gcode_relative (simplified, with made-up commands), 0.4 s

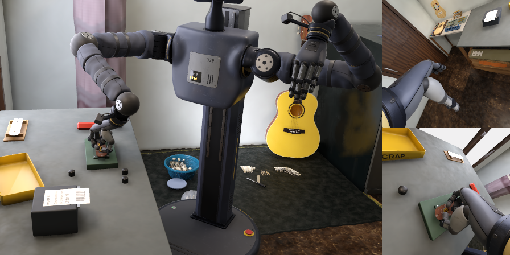R 503 -177 36, 0 0 -100, -17 -99 0, 6, tips 17 32 106, 18 62 108, 6 44 74, -10 40 66, -21 39 60. L 374 410 346, 0 0 -100, -100 0 0, 96, tips 15 12 123, 21 -106 124, 4 -106 125, -13 -107 122, -28 -104 102. Camera 1607 669 740, -83 -39 -40, -45 89 6

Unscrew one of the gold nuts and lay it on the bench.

T1 G91 G1 X-0.2 Y-0.5 Z-0.2 A-0.1 B0.1 C2.4 S0.0
T1 M100 (thumb) -0.1 6.0 -0.1
T1 M100 (index) 0.5 -4.7 0.1
